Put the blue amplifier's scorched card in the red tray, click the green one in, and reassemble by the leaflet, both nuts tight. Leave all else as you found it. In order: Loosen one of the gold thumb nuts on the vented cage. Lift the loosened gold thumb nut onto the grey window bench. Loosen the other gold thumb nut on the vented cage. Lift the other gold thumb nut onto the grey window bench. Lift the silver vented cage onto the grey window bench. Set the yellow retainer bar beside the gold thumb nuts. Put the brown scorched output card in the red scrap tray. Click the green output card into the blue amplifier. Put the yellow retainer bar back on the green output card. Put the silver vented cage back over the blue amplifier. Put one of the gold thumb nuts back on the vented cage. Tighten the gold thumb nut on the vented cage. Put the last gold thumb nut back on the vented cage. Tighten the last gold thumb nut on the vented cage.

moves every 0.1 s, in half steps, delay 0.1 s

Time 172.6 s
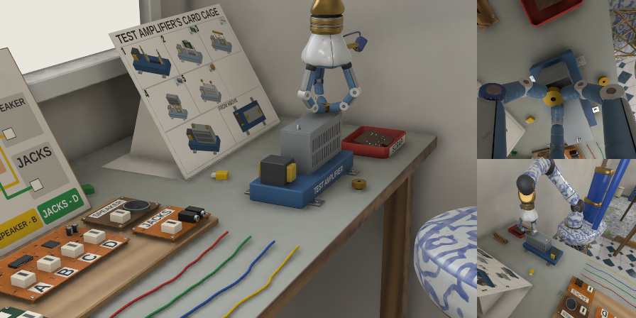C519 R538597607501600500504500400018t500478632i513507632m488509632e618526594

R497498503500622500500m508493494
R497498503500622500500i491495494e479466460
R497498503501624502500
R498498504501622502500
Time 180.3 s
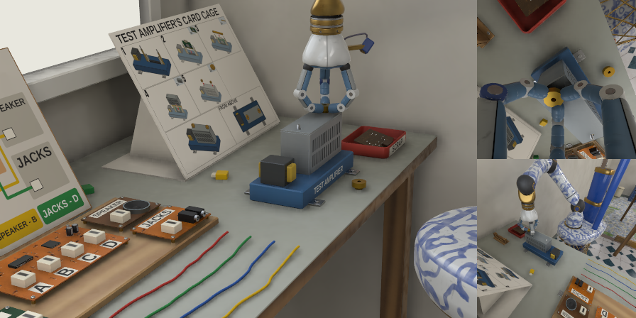C519 R538598607500600500482500402017t500479632i512507631m488509631e617523591

R495496504498624501500
R495498504501624502500
R497498505501624502500e476472463
R498496507500622500500
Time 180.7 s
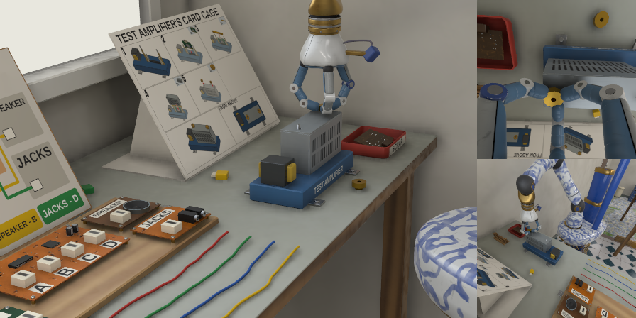C519 R537598607501600500412501452017t500479632i512507631m488509631e612515582

R499496508500620500500
R501498507501600502500
R502498506501580502500e490490482
R502498506500570500500
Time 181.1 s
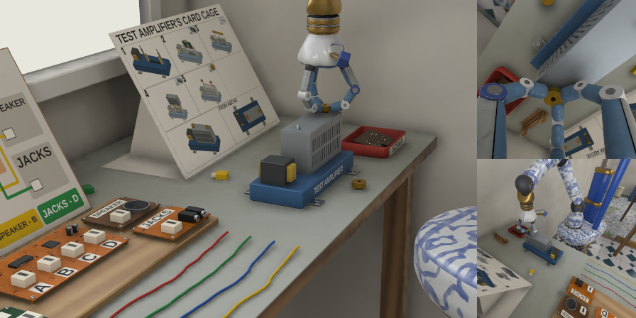C519 R536598608500600500404500529017t500479632i512507631m488509631e607511576

R502498506500568500500t500512493m511488490
R504496505501568502500
R504498505501566502500
R504498505500566500500
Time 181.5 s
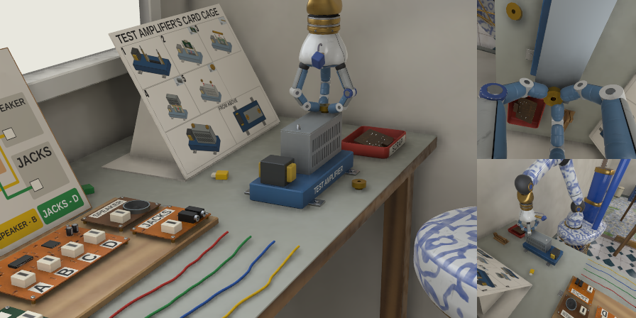C519 R536597609500600500430500571017t500479632i512507631m488509631e605509572

R504498505500566500500
R505498503500568500500
R504498502501568502500e497496490
R504498502501568502500
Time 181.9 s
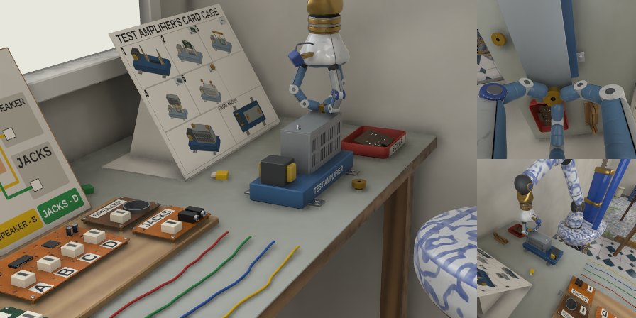C519 R537598609501600500471500596017t500479632i512507631m488508631e603508569

R504496502500566500500
R506496500500566500500
R506498500500566500500
R506498500500566500500
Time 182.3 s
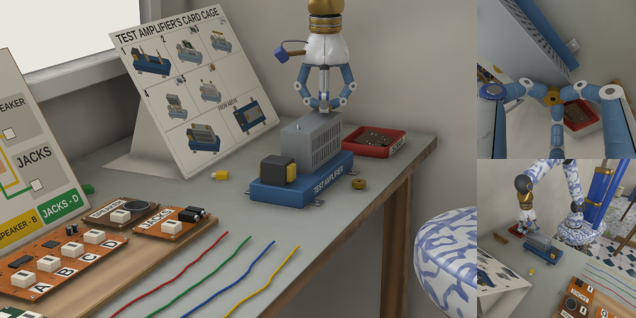C519 R537598609500600500519500598017t500479632i512507631m488508631e601507567

R504498499500566500500i486492489m510488490
R504498499500568500500
R504496499502568499500
R503496497502568499500
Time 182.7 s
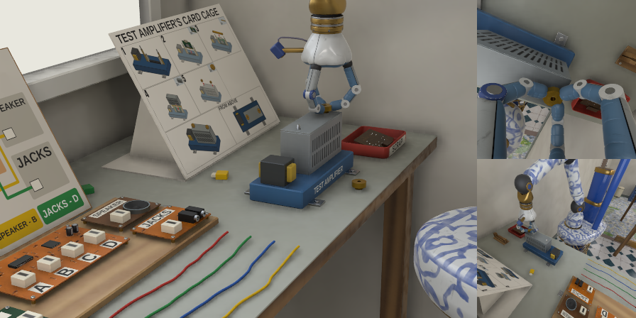C519 R538598609500600499563500578017t500478632i512506631m489509631e600507565

R503498497501568502500i485493489m509487490
R503498497501566502500e500496494
R503496497500566500500t500513492i484494489m507485490
R502496499500550500500
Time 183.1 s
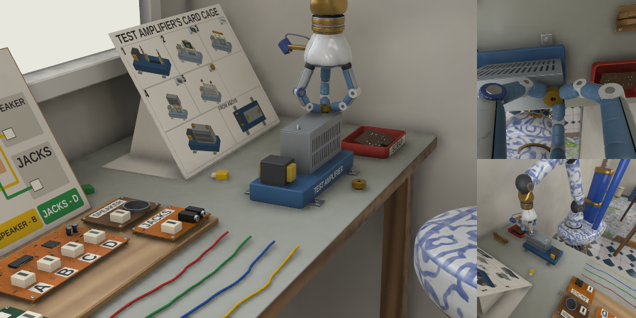C519 R538598609500600500592500540017t500478632i513505632m490510631e599506563

R502496499502534499500
R502500499500494500500
Ri485497490m507483490
hold
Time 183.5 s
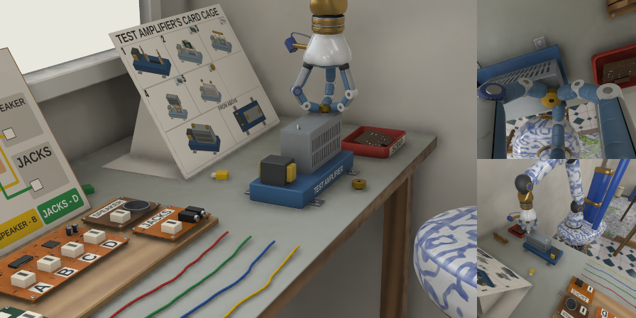C519 R538598609500600500596500528017t500478632i511503631m488510631e599506562

hold
Ri487498491m508483489
R502498493500502500500
R502498490500514500500
R502498487502530499500
R501498486500546497500i486499491m507482489
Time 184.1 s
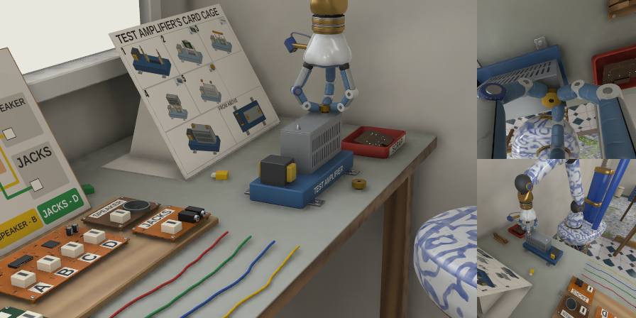C519 R538598609500600500597500524017t500478632i511504631m488509631e599506562

R501496486500560500500
R500496487500566500500t500514491i485500491m505481490
R500498497500492500500
hold
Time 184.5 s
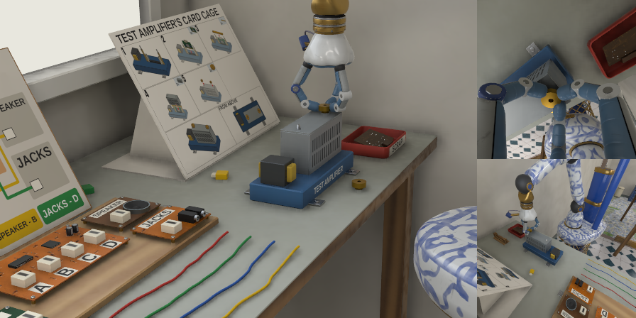C519 R539598609500600500599500485015t500477632i510506631m492510630e598505561

Ri491495493
hold
hold
R495498494502496499500t500511493i494495494m504485492
R491498492500494497500t500504498i498498498m502495498
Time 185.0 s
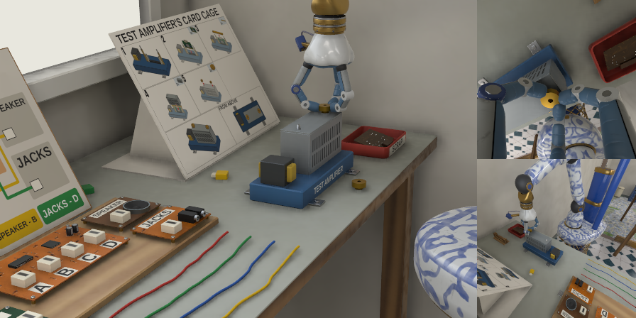C519 R539598609500600500600500500015t500478632i506508631m491510631e598505561

R491498492500494497500t500499500i501500500m500499500
R491498492500494500500t500498500i501500500m499500500
R492498494500494500500t500497500m498499500
R495500497500492500500t500497500i500499499m497499500
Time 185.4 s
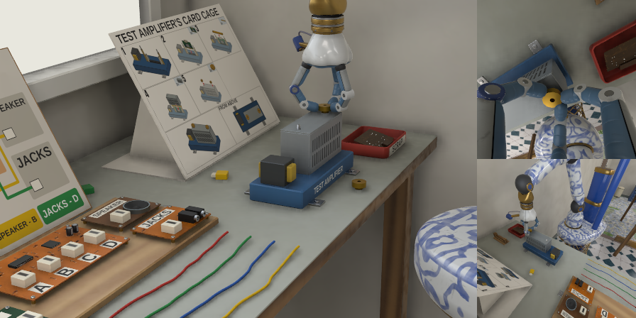C519 R538598609501600500600499503018t500477632i508510631m491512631e597505561

R496500498500484500500t500495500i504501499m493500500
R496500498500470500500t500494500i513504499m488503500
R496500498500442500500t500497500i515504499m486503500
R497500500500416500500t500501501i515503500m490501501
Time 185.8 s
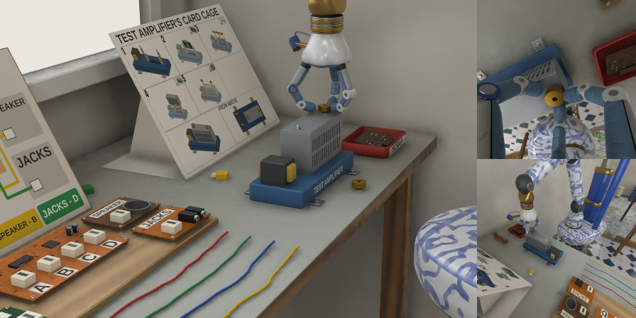C519 R538597608501600500599499514029t500472632i514513632m484514632e597506561

R500498500500404500500i506500501m496499501e512504514
R501498502499404498500i500499501
R501500502499404498500t500501500m501499500
R498500501500402500500i498499501m501499500
